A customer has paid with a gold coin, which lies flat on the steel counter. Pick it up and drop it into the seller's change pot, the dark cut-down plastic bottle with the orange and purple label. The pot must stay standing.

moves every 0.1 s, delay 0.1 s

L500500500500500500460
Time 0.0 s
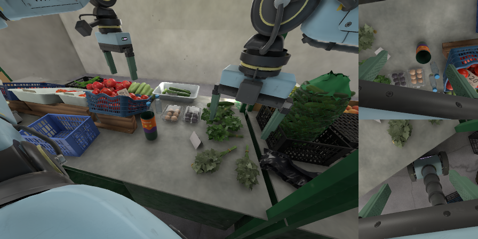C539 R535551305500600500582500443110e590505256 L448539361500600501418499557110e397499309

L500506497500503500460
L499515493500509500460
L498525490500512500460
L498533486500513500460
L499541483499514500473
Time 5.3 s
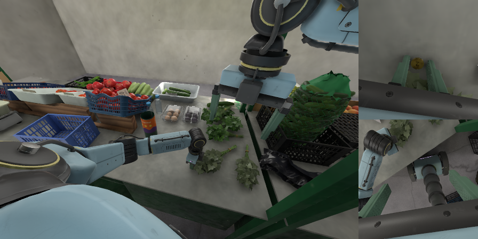C539 R535551304500600500582500443110e590505256 L519653340500600500543500590025e447594319

hold
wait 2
L495492503
L489483506
L483475510
L480469512
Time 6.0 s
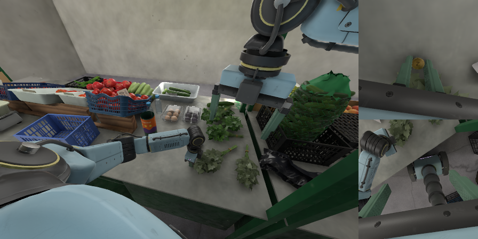C539 R535551304500600500582500443110e590505256 L516650341500600500543500590023e444593320

L478463515
L477459518
L476458520
L475460521
L474462522
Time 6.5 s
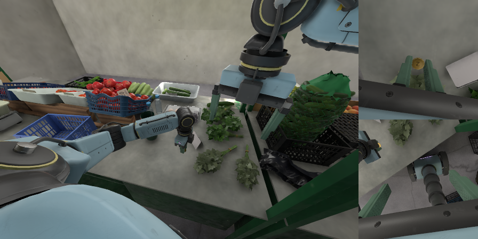C539 R535551304500600500582500443110e590505256 L504629350500600500543500590023e434584326

L473463523e480474510
L472465525e478469510
L470468526
L468471527
L466474529
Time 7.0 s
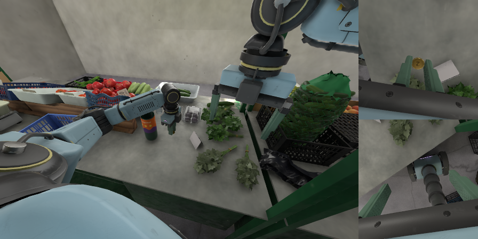C539 R535551304500600500582500443110e590505256 L489609363500600500543500590023e423570331

L465479530500500499500
L463482531
L462487532
L462491531
L466495528
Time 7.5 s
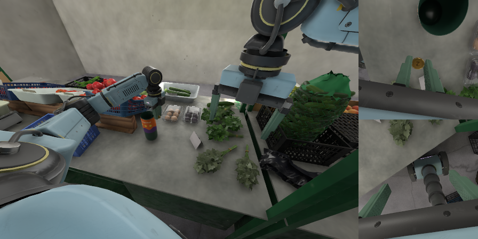C539 R535551304500600500582500443110e590505256 L469598380501600500543500590023e415561331

L471498524
L478500518
L485501512
L493501506
hold
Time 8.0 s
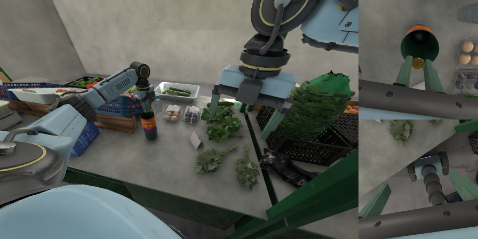C539 R535551304500600500582500443110e590505256 L455597391501600500543500590023e413558331

L500500500
hold
L500502500
L498509500
L497516501
L497523501
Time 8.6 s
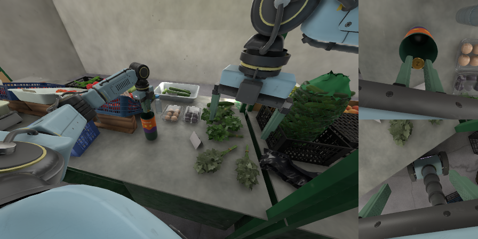C539 R535551305500600500582500443110e590505256 L454599392500600500543500590023e413558331

L498526501
L499522500
L499514500
L500507500
L500502500
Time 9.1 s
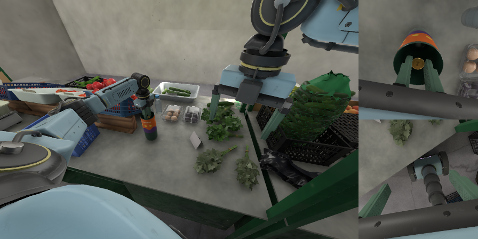C539 R535551304500600500582500443110e590505256 L453610392500600500543500590023e412561329

hold
hold
L500500500500500500510
hold
hold
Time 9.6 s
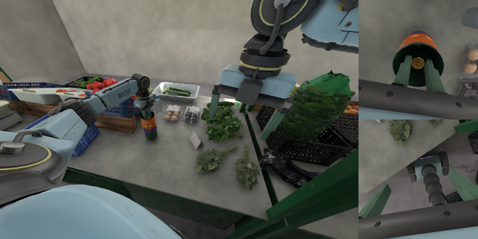C539 R535551304500600500582500443110e590505256 L453611392500600500543500590032e412562329

hold
L500498500
L500491500
L500482500
L500473500
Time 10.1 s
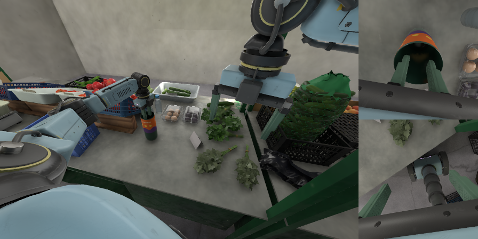C539 R535551304500600500582500443110e590505256 L453608392500600500543500590033e412561329

L500466500
L501460501
L501458501500500500527
L501461500e502480506
L500468500e500478505
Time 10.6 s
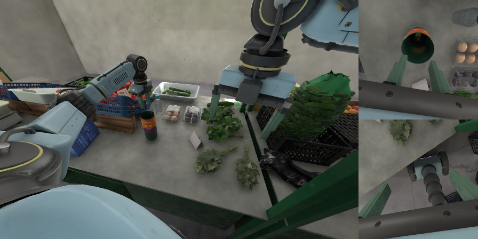C539 R535551304500600500582500443110e590505256 L453588392501600501543499590049e413555332

L499476500e500484503
L500484500e502491503
L500492500e501494502
L500498500
hold
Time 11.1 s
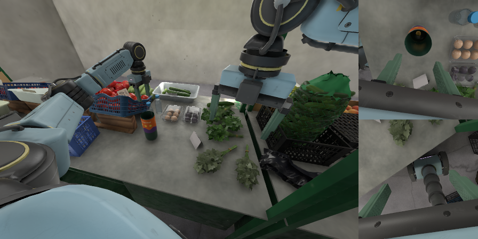C539 R535551304500600500582500443110e590505256 L453578392500600500543500590060e413548333

hold
hold
hold
hold
hold
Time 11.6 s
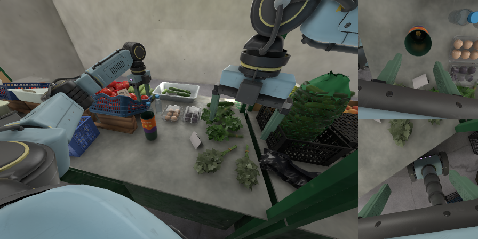C539 R535551304500600500582500443110e590505256 L453578392501600500543500590060e413548333

hold
hold
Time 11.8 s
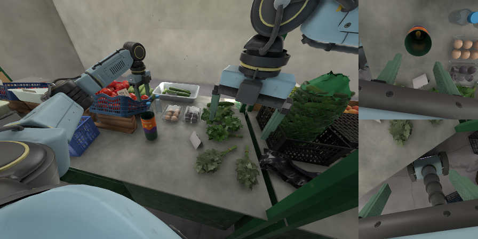C539 R535551304500600500582500443110e590505256 L453578392501600500543499590060e413548333

hold
hold
hold
hold
hold
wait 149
done
